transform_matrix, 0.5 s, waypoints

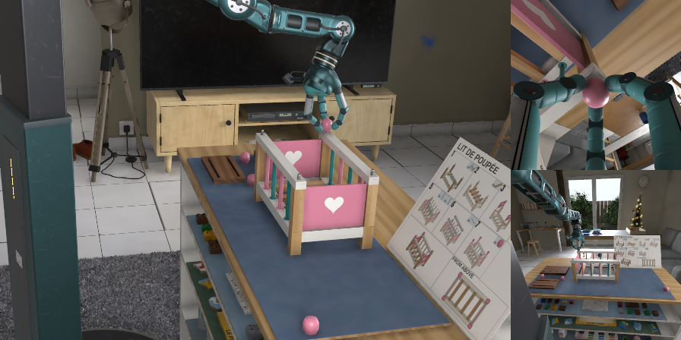R 559 -236 208, 22 0 -98, 98 1 22, 25, tips 0 -21 152, 17 10 151, -18 10 152. Base. Camera -617 -1673 795, 52 77 -36, 84 -54 4
matrix: -0.015 0.975 0.221 0.559 1.000 0.015 0.002 -0.236 -0.001 0.221 -0.975 0.208; gripper: 0.025; thumb: 0.000 -0.021 0.152; index: 0.017 0.010 0.151; middle: -0.018 0.010 0.152
base: 0.000 0.000 0.000

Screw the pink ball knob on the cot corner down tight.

matrix: 0.910 0.404 0.094 0.559 0.415 -0.888 -0.197 -0.236 0.003 0.219 -0.976 0.209; gripper: 0.010; thumb: 0.000 -0.013 0.148; index: 0.007 0.004 0.146; middle: -0.006 0.004 0.146
